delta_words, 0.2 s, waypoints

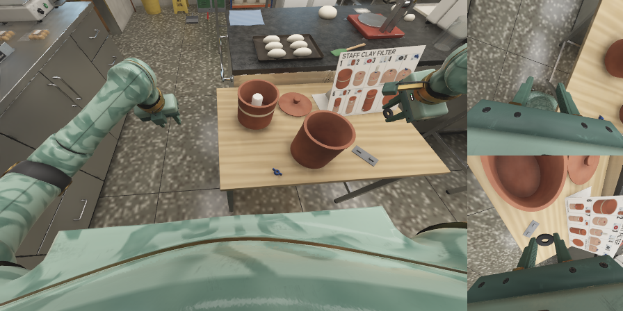R 473 350 341, 22 91 36, -9 -35 93, 32. L -222 420 365, -2 96 28, 98 -4 20, 46. Base. Camera 650, 0 88 48, 100 0 0

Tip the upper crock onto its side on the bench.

R left 1 away 1 tipaway 0 close 10 L left 1 tipaway 0 B502513481
